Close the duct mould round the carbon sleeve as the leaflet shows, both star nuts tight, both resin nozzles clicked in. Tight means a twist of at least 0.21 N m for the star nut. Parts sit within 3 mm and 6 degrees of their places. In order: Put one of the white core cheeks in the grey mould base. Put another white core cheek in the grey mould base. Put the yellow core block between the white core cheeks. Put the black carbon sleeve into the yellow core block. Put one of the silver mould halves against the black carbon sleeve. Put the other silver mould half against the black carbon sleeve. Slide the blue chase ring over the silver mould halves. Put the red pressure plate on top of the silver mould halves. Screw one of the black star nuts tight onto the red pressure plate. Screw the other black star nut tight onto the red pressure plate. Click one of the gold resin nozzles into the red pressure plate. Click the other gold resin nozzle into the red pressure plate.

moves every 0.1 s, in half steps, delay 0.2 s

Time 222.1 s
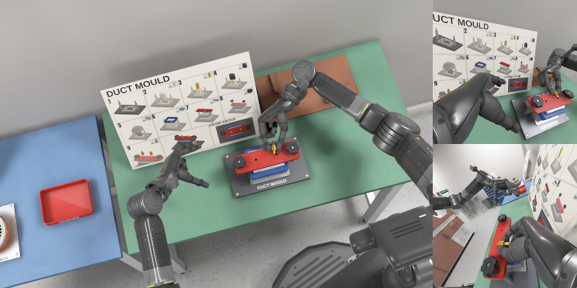C570 R502884382505541409400500495001t516536624i515561625m507543571r490540562l479539557e581858378 L450876366572567518524500403096t515511623i524398625m506395625r490460566l479461559e440853259

R502468499t500507498i501493498m500500497r500501497l500500498
R503466498m500500497l500500498
R503472498t501507498m500500497r500501498l500501498
Rm500500497r500501498
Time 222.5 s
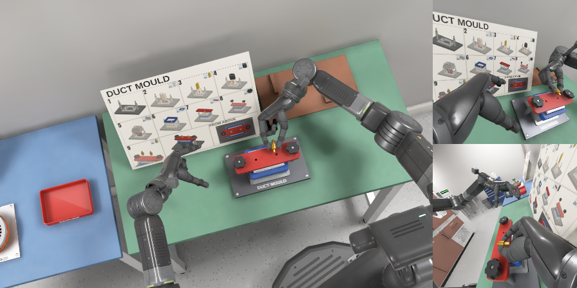C570 R502880382504542409400500495002t515535624i515561625m507544567r490540559l479539554e583858379 L450876366572567518524500403096t515511623i524398625m506395625r490460566l479461559e440853259

hold
Rm500501498r500501499l500501499
hold
R502496499501498502500
R498494497509494506500r499501499l500501499
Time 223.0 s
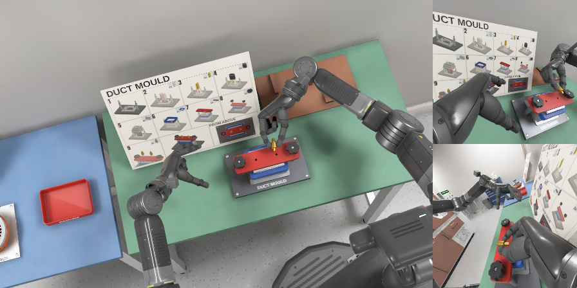C570 R502877382504542409400500495003t516535624i515561625m507544564r490542557l478541552e583857379 L450876366572567518525500403096t515511623i524398625m506395625r490460566l479461559e440853259

R493492493519488511500
R487490487535480518500e488478510
R484488482547474524500
R482486480555468529500
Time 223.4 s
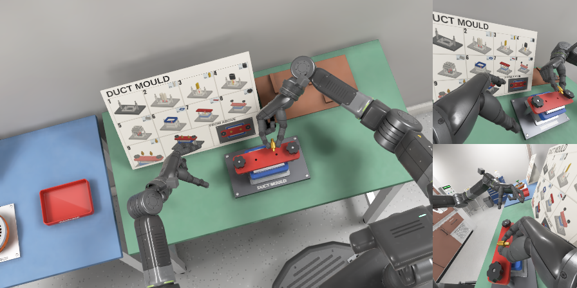C570 R501877381507549413401495489003t516535624i515561625m507545563r490542556l478542551e582857379 L450876366572567518525500403096t515511623i524398625m506395625r490460566l479461559e440853259

R483486478558466531500
R480484477560466533500
R482486476557466532500
R485488477557466532500
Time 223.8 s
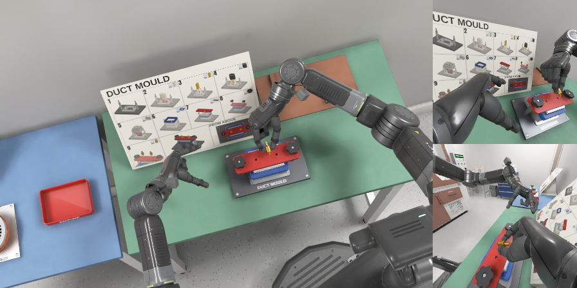C570 R497876378510579440408485464003t516535624i515561625m507545563r489543556l478542551e580852381 L450876366572567518524500403096t515511623i524398625m506395625r490460566l479461559e440853259

R485490477558466531500
R485490477558466531500
R486490478557466532500e509492506
R491496479552466533500e516498506
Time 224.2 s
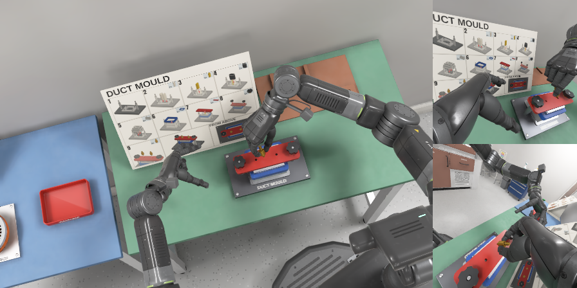C570 R493875375501597477423486438003t516535624i515561625m507545563r489543556l478542551e580851382 L450876366572567518524500403096t515511623i524398625m506395625r490460566l479461559e440853259

R494504483548468533500t501509497i501492498
R498514487537474531500t501508498i501493498
R503518493526478529500
R506516498514484522500
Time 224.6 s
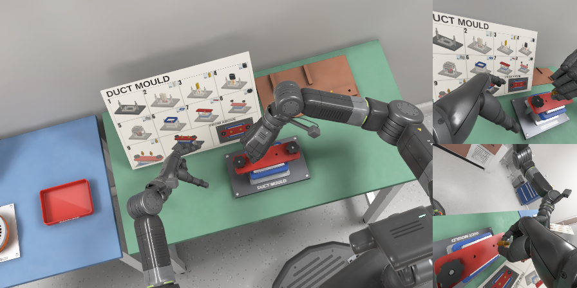C570 R489875373480598510441496419003t516535624i515562625m507545563r489543556l478542551e583851383 L450876366572567518525500403096t515511623i524398625m506395625r490460566l479461559e440853259

R507512500507490515500
R504506499504494509500
R503504498504496507500
R503502498502496503500
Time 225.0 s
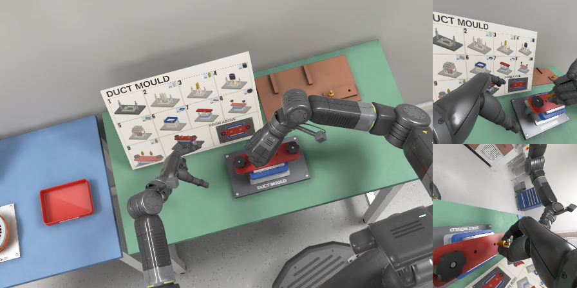C570 R489878373466593516450497413003t516535624i515561625m507545563r489543556l478542551e588855382 L450876366572567518524500403096t515511623i524398625m506395625r490460566l479461559e440853259

R504502499501498502500
hold
hold
hold
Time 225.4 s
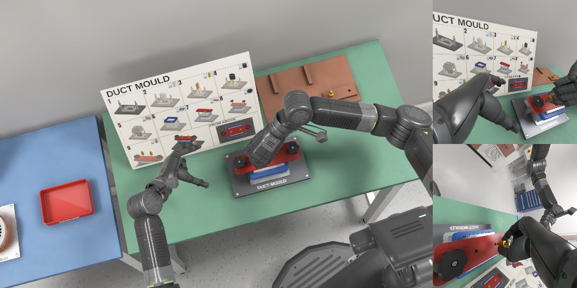C570 R489879373463591517452497412003t516535624i515561625m507545563r489543556l478542551e589856382 L450876366572567518525500403096t515511623i524398625m506395625r490460566l479461559e440853259

R502502499501500502500
R502504499502500503500
R503504501
R503502501
R503502501
R503502498
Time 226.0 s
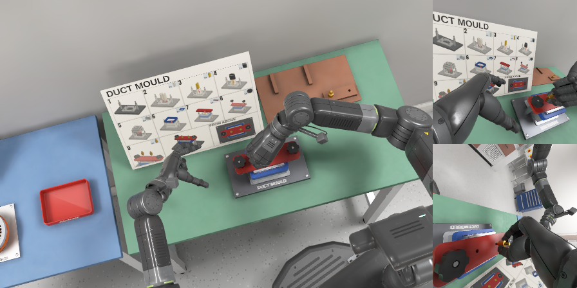C570 R489879373462591518452497412003t516535624i515561625m507545563r489543556l478542551e590857381 L450876366572567518524500403096t515511623i524398625m506395625r490460566l479461559e440853259

R503504498
R503504498
R503506501
R503506501
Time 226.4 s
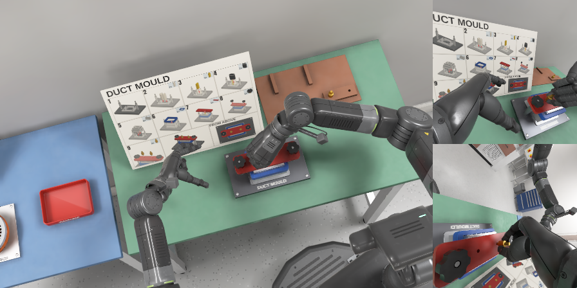C570 R489880373462591518452497412003t516535624i515561625m507545563r489543556l478542551e590857381 L450876366572567518525500403096t515511623i524398625m506395625r490460566l479461559e440853259

R503506501t502509497i501492498
R502506499t502511496i501490497
R503506501t503512496i502488496
Rt502514495i502486495
